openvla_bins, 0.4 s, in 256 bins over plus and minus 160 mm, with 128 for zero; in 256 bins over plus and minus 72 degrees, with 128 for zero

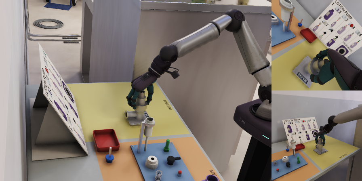R 20 56 1453, -10 86 50, -88 16 -45, 52, tips 14 13 124, 24 80 125, 6 80 125, -10 42 57, -22 41 52. Base. Camera 821, 11 -87 -48

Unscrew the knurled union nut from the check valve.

128 127 128 137 55 88 98 128 125 129 128 131 129 128 130 129 127 128 128 128 129 127 128 128 128
